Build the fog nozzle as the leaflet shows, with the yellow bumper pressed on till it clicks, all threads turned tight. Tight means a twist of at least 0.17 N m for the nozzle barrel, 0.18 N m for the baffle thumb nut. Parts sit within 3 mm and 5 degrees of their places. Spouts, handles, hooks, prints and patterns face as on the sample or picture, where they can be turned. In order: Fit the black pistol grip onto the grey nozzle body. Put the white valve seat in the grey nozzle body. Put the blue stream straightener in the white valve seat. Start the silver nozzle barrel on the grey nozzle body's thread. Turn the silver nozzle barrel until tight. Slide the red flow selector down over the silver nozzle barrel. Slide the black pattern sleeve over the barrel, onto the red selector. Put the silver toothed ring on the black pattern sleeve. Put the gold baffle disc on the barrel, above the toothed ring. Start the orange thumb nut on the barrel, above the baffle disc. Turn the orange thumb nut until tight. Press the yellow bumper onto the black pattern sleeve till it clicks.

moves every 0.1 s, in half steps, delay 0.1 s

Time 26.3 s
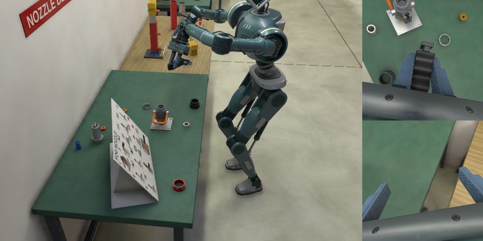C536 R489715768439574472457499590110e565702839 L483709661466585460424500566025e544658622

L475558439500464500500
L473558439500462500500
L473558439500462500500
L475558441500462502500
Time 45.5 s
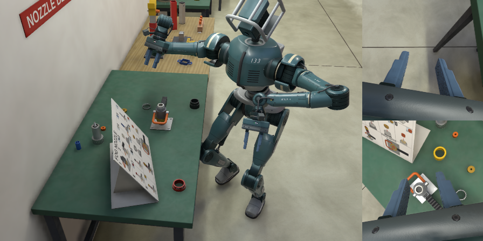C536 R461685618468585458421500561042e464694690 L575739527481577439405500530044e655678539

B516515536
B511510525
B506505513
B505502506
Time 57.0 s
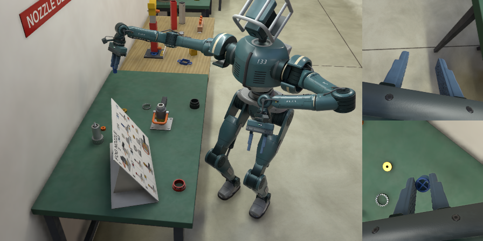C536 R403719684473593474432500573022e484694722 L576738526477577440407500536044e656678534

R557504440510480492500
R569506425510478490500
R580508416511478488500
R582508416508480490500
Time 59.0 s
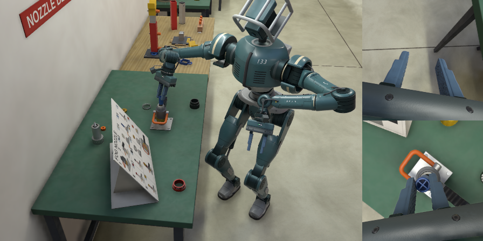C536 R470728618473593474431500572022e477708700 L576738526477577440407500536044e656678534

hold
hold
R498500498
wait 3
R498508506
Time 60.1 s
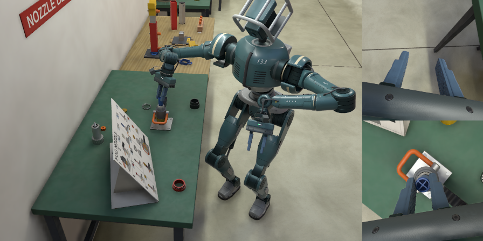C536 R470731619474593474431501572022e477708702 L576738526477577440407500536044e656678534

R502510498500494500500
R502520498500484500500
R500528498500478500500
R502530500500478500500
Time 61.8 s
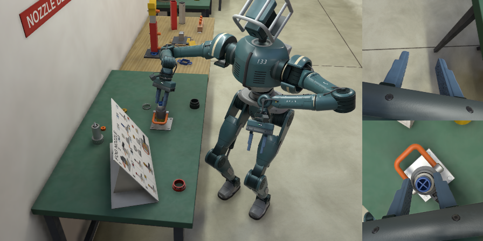C536 R470737619479593469419501559035e479708707 L576738526477577440407500536044e656678534

R453464562508510494500
R436478583510514490500
R432490591510516490500
R432498591510516490500
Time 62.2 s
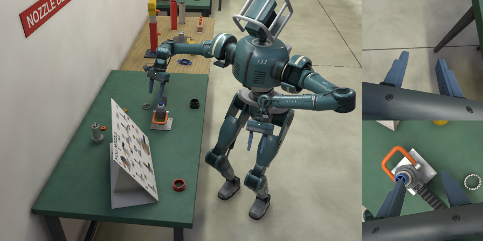C536 R461729630481595475423501564060e480702713 L576738526477577440407500536044e656678534

R430498593512516491500
R430496593512514491500
R432498593510514490500
R432496593510516490500
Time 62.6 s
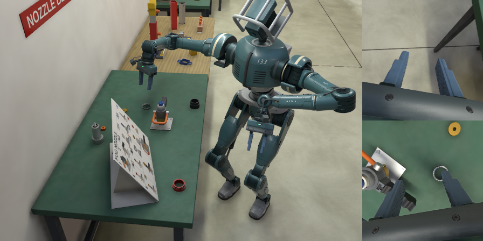C536 R447728649485598485431501572060e484697722 L576738526477577440407500536044e656678534

R430496591510516490500
R430496589511514488500
R432496589511514488500
R434494587508516490500
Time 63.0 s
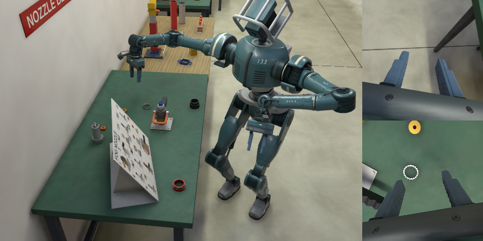C536 R432727668492599493439501579060e485695724 L576738526477577440407500536044e656678534

R436494581508514492500
R451498564508510492500
R468498543506508494500
R483498521
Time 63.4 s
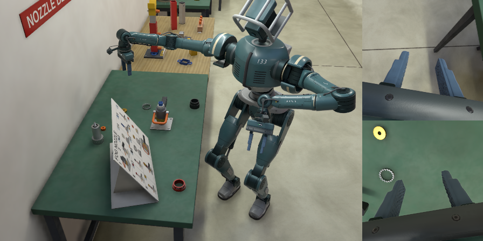C536 R419726685499600498446501584060e482697719 L576738526477577440407500536044e656678534

hold
hold
hold
hold
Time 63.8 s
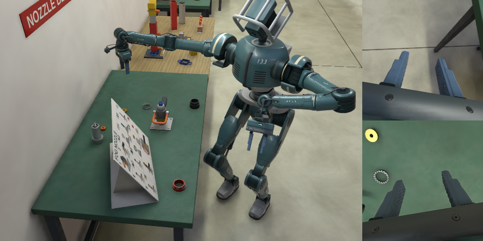C536 R417726687500600500448500585060e481697717 L576738526477577440407500536044e656678534

B501500501
B509501508
B523502522
B538503537
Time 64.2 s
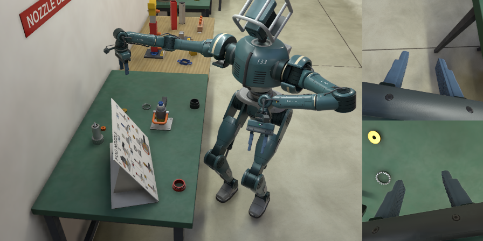C536 R416726683500600500447500585060e480697715 L577738524478576439406500534044e657678533

B550505549
B557506556
B557506556
B552505551
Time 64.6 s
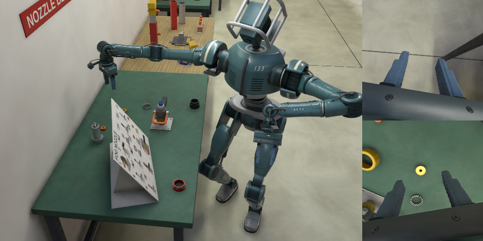C536 R402726638500600500435500576060e463697683 L584738504487577437402500520044e661678526

B541504540
B527503526
B510501511
hold
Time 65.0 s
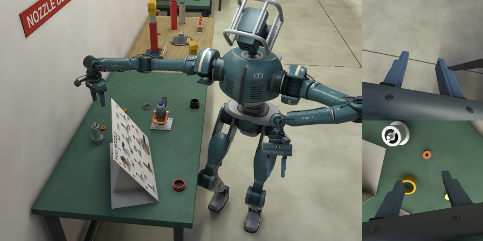C536 R396726604500600501428500569060e450697651 L591739489494577436401500510044e666678519

hold
hold
hold
hold
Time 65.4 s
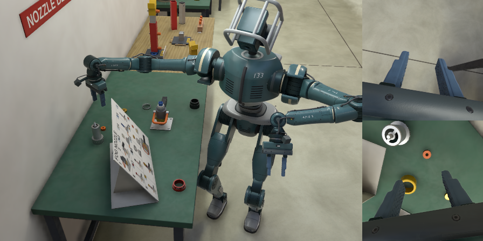C536 R396726605500600500428500569060e450697651 L591738491493577436401500510044e667678519

hold
R497504484
R494508466
R491516444
R487520429
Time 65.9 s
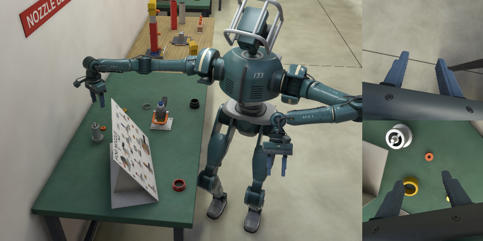C536 R395727602500600500428500569060e449698647 L591738491494577436401500510044e667678519

R485524423
R487526431
R490526452
R495526474
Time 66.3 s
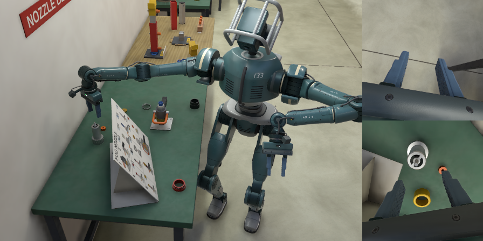C536 R393732588500600500428500569060e449700632 L591738490494577436401500510044e667678519

R498516490
hold
R500500500
hold
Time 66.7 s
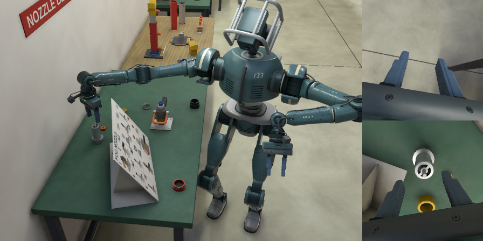C536 R392735584500600500428500569060e449700629 L591738490494577436401500510044e667678519

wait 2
R500500502
hold
R502500502
hold
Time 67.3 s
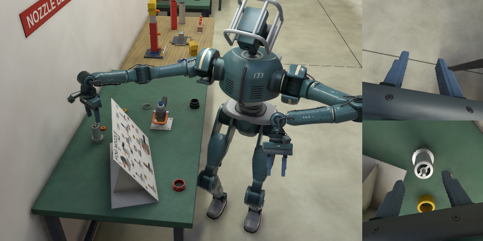C536 R392735584500600500428500569060e449701629 L591738490494577436401500510044e667678519

hold
hold
R500518504
R500536506
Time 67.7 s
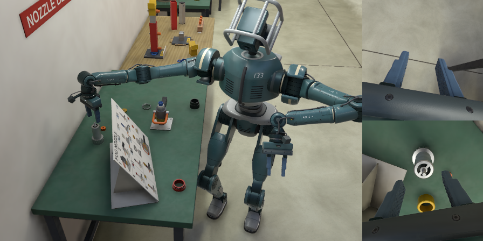C536 R393736584500600500428500569060e449701630 L591738490494577436401500510044e667678519

R500554504
R502560500
R502562500
R500556500
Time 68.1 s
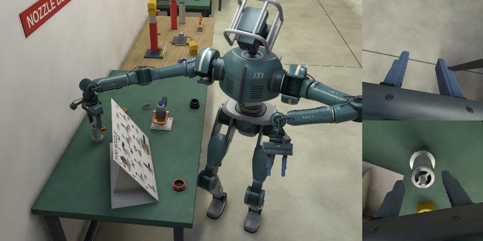C536 R393747585500600500428500569060e449704632 L591738490494577436401500510044e667678519

R500544500
R500530500
R500514500
hold
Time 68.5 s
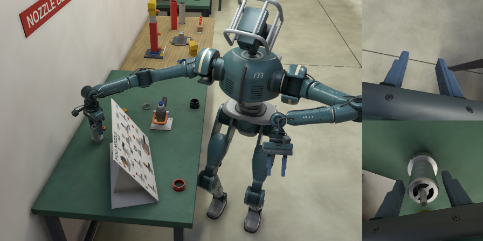C536 R393755585500600500428500569060e450708633 L591738490494577436401500510044e667678519

hold
R500500500500500500460
R500500500500500500460
R500500500500500500460
R500500500500500500460
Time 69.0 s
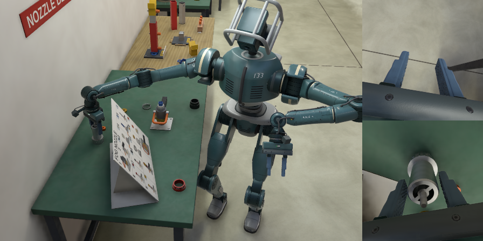C536 R393755585500600500428500569046e450708633 L591738490494577436401500510044e667678519

R500500500500500500490
R500500500500500500490
R500500500500500500490
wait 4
R500478502
R502454506500498500500
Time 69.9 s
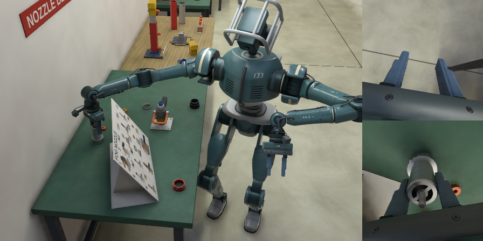C536 R393755585500600500428500569039e450708633 L591738490494577436401500510044e667678519

R507428522500490500500
R514416541500482500500
R521420563500474500500
R525436575500470498500
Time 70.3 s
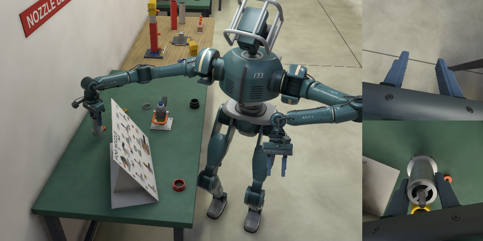C536 R394742590500600500423500564039e449703638 L591738490494577436401500510044e667678519

R521456567500474498500
R516472545500482498500
R509488522500490498500
hold
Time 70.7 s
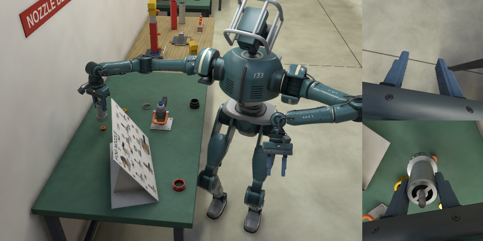C536 R398732602500600500413500550039e450698652 L591738491494577436401500510044e667678519

R500500500
hold
B499500499
B499500494
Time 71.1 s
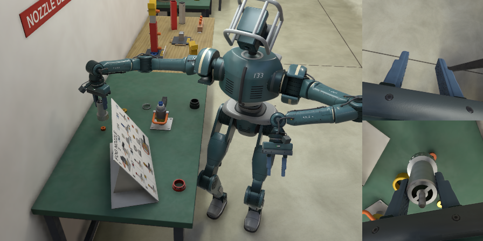C536 R399731603500600500412501548039e451698653 L591738490494577436401500510044e667678519

B498501485
B498501473
B497502461
B496503450
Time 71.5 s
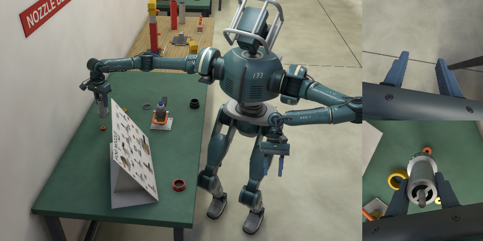C536 R399731611500600500414500552039e452698659 L586738491491577436401500514044e663678516

B495503442
B494503434
B493503427
B493504422
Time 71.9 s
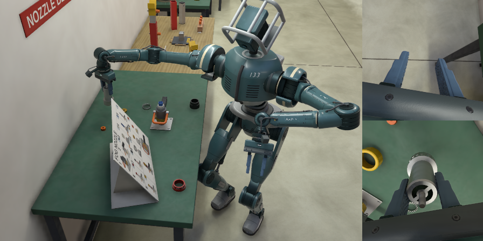C536 R401731642500600500424500565039e462698681 L567738493481577439405500530044e647678506

B493505419
B493505418
B493504419
R500498500502500500500 B493504421
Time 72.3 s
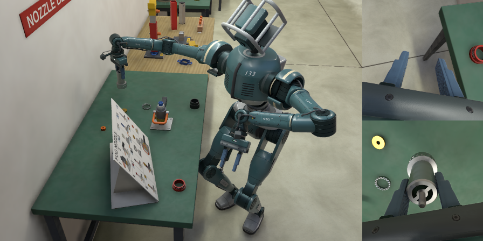C536 R414731686500600499441501581039e482698709 L540738502467577445414500551044e621678496

B493504424
B494504429
B495503436
R500500500 B495503445
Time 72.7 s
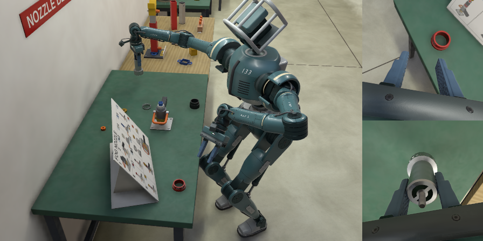C536 R435731723500600500460500592039e506698731 L518738516456577453427500569044e595678492

B496502454
B497502464
B498501475
B499500488
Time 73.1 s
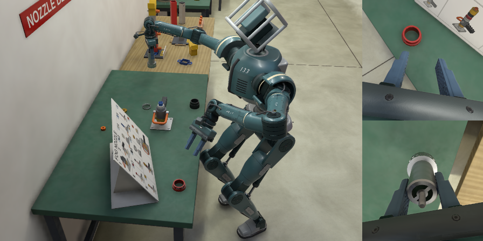C536 R452731744500600500474500596039e524698741 L506738527450577460438500578044e579678493

hold
hold
hold
hold
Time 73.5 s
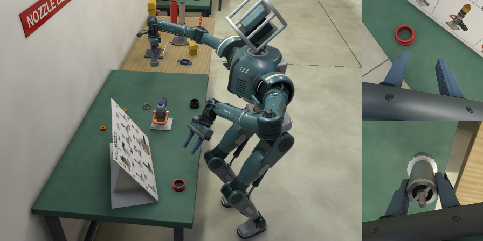C536 R455731747500600500475500597039e527698743 L504738529449577461440500580044e576678493

R500498498500498500500 L498498500500502500527
R495494484500492500500 L488494503498506504500
R490490465500484500500 L474490507496514508500
R483484441500474500500 L455484512493522512500
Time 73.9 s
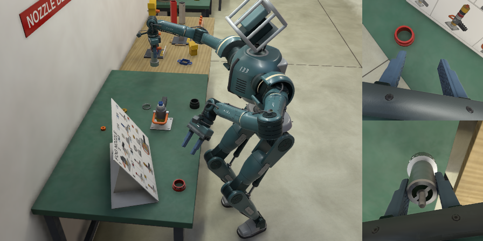C536 R455731746500600500473500596039e526698742 L503738530447576462441500581056e576678493

R477478425500466502500 L443478513491530516500
R476476417500460502500 L437472515491534518500
R476478417498460500500e463498474 L437472517493534518500
R476478417498460500500e463486474 L437470517493532520500
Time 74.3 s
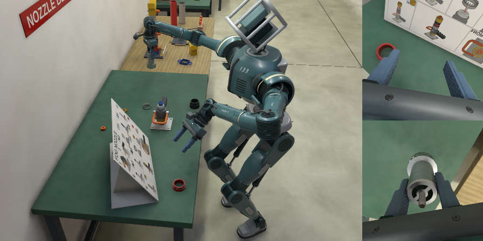C536 R451727732499600500452499588039e520700739 L492734532434568469458500591071e575678494

R476476415500460500500e465478474 L439468519495532524500
R476476415500460500500e467470474 L441464519495532526500
R476476417498460500500e465472470 L443460519497530526500
R476476417498460500500e463472468 L445456522499530526500
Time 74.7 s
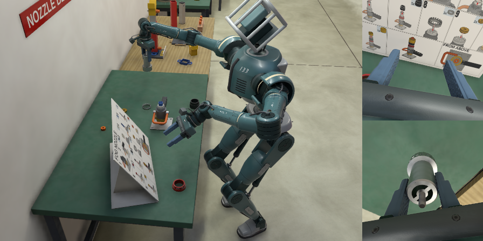C536 R446723714500600500429500570039e513696733 L479727536418555483480500598071e575679494

R476478415498460500500e464470464 L447454522499530528500e502506498
R476476417498462502500e468468463 L453456520501530528500
R476476417498460502500e464466456 L457456522501530526500
R476476417500460500500e462470448 L463458522503530524500
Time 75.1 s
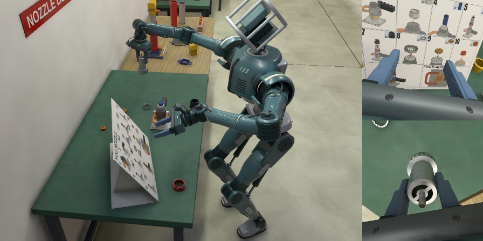C536 R441718696499600499412500547039e506689725 L468718540408538501501500600071e575680493

R476476415500460500500e466466446 L467460525505532524500
R476476415498462500500e469470443 L473468523505534520500
R476476415498460500500 L479474523505536516500
R476476415498460500500 L487484521506538510500
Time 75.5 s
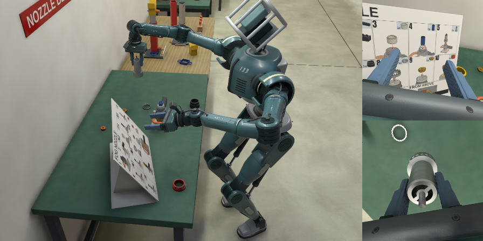C536 R436713679500600498402500520039e498682714 L461710545405523523524500597071e575683493

R476476417500460500500 L493496518504538506500
R480478419500460502500 L501512512498538500500
R486482421500460500500 L508526506494538494500
R491484426498460500500 L514538497491536488500
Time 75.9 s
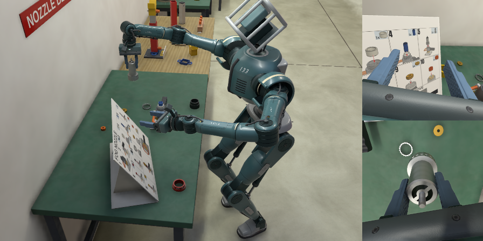C536 R431708661500600497400500491039e492678698 L459709548414518548549500587071e574685493

R497486428498460500500 L519548489489534483500
R505490434500460500500 L523554479483530481500
R511492438500460500500 L527560473481528479500
R517496443500460500500 L530562467479528479500
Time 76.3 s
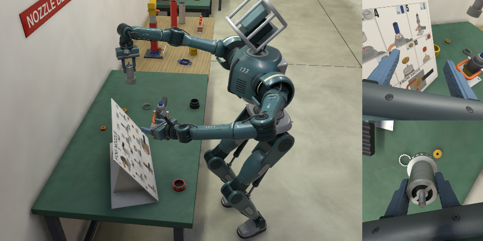C536 R431706646501600497407500463039e490676686 L463718546431532565569500573071e571680495

R524500445500460500500e499492482 L530562463477526481500
R532506449500460500500e500490492 L532560461475526483500e484504503
R538506454500460500500e502494500 L536560458475526483500e486514501
R544510460500462500500e502494508 L538560454475526483500e488518503
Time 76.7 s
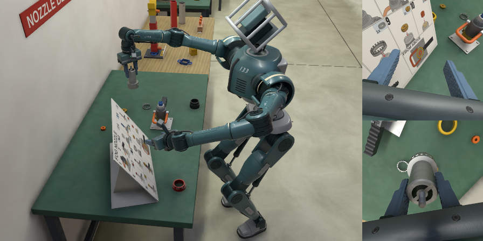C536 R436706635501600498422500437039e490674681 L469731539450551570581501558071e567678497

R550512464502462500500e503494514 L538556452475528485500e488516503
R557516469502460500500 L538550452474528489500
R563520471500460500500 L540546450476530491500
R571524475500460500500 L540542452480534493500
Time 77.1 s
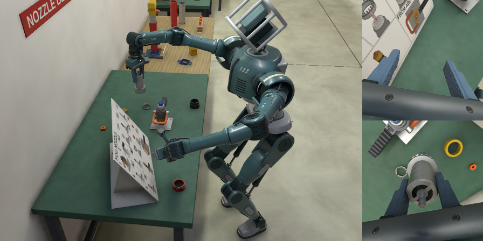C536 R446708627501600499443500418039e490674684 L477743529470568567591500541071e565682497

R577526479500460500500 L540538454482536495500e488520505
R579528484500462500500 L540532456482536497500e490518504
R577528485500464500500 L540530456484536497500
R563520489500470500500 L538526458484534499500
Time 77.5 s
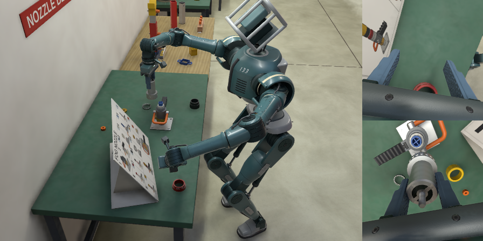C536 R462714622500600499468500405039e490677690 L486751519489578562598500518071e562685498

R544514492502480500500 L536528460486532499500
R522506495500490498500 L530520467488526499500
L521516477492520500500
R500500500500500500500 L511508488
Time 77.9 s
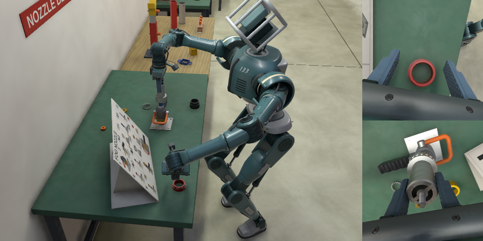C536 R472717621500600500484500401039e490679691 L493756511503584555600500495071e561687499

hold
hold
hold
hold
hold
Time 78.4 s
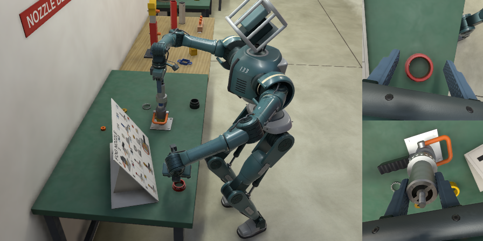C536 R472717621500600500484500401039e490679691 L495757509505585553600500491071e560687499

R498500500
hold
R498500500
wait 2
R496516496
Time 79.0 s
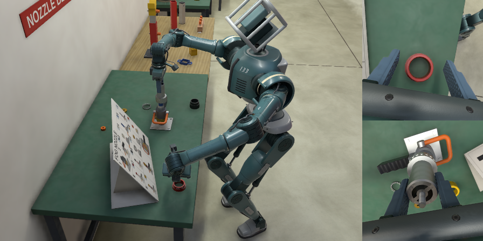C536 R471717621500600500484500401039e490679691 L495757509505585553600500491071e560687499

R494532492498500500500
R494540494
R498536496
R500524500
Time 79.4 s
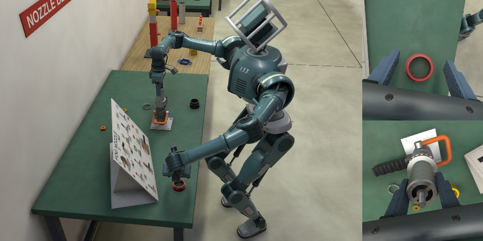C536 R470723619500600499484499401039e490681691 L495757509505585553600500491071e560687499

R500512500
R500508500
R500508500
R500510500
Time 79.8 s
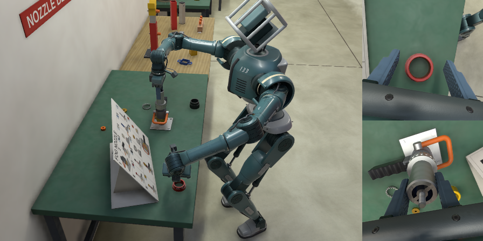C536 R470726619500600499484499401039e490683691 L495757509505585553600500491071e560687499

R500512500
hold
hold
R500506498500544500500
